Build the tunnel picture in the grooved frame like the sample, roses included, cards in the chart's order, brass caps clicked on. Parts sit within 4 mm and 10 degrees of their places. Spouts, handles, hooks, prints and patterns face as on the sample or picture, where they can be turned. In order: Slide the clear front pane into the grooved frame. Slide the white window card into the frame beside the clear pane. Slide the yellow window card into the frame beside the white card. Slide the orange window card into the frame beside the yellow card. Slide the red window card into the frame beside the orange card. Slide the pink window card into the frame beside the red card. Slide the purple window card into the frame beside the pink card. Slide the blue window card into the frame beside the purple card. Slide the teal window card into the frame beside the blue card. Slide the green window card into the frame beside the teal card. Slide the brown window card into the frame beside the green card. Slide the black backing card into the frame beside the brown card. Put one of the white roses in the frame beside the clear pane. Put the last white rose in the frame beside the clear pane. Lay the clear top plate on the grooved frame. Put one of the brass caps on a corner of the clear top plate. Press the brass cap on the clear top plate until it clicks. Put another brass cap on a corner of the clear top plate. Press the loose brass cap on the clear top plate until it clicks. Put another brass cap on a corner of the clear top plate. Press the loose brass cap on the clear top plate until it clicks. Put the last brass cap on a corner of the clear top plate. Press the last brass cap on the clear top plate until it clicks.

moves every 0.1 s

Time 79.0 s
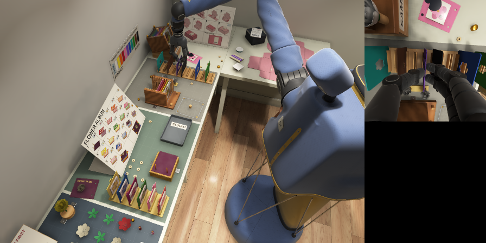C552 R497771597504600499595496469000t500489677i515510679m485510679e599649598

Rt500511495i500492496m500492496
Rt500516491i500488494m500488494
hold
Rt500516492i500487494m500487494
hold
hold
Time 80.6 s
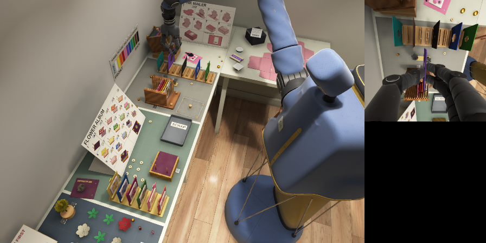C552 R484738572503600495595495470000t500490676i515509678m485509678e592627581

R469500453497500501500e467504489
R471501453e468510493
R474501453498501501500e469508491
R477501454e471504488
R482502459
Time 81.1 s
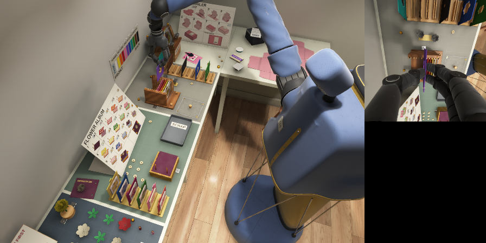C552 R469740547503600492595495469000t500490676i515509678m485509678e576627574

R487503467499500501500
R492504478
R497504488
R500503494
hold
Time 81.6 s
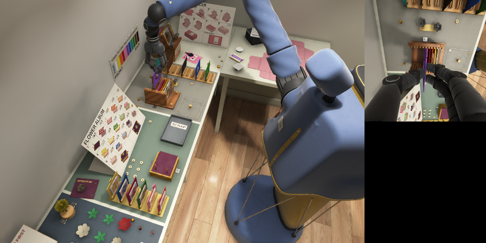C552 R466742539503600491595495469000t500490676i515509678m485509678e570628570

hold
R501499499
hold
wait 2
R502499499
R502501499
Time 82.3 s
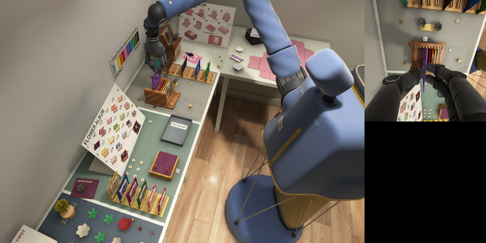C552 R466742539502600491595495469000t500490676i515509678m485509678e570628571

R502503499
R502504499
R502504500
R502504501
R502503502
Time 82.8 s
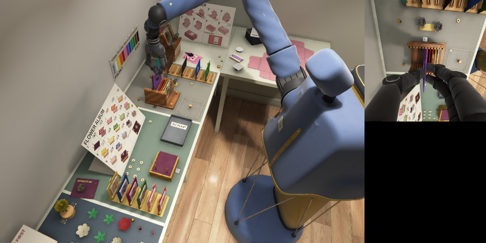C552 R466745539502600491595495469000t500490676i515509678m485509678e570629572

R502503501501500499500
R501504499502500499500
hold
hold
hold
